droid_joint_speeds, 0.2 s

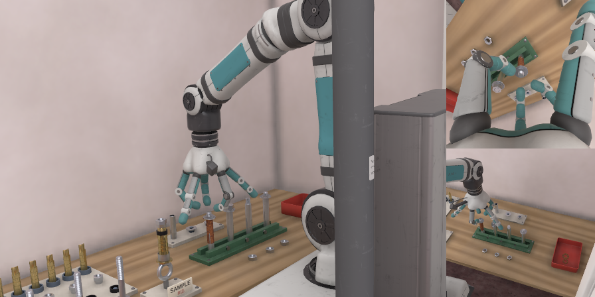R joints 9 -4 124 0 60 -5, 439 -59 938, 0 0 -100, 100 -7 0, 37, tips 0 -27 133, 110 -36 132, 16 22 133, -16 22 133, -112 -37 129. Torso joints 538. Camera -417 850 1337, 65 -73 -20, -76 -65 -5

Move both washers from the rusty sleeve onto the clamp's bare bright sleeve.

[-0.01, 0.07, 0.08, 0.00, -0.15, 0.01, 0.79, 0.000, 0.015, -0.010, -0.011, 0.000, 0.011, -0.010, -0.009, -0.005, 0.009, -0.011, -0.005, 0.008, 0.002, 0.007, 0.000]
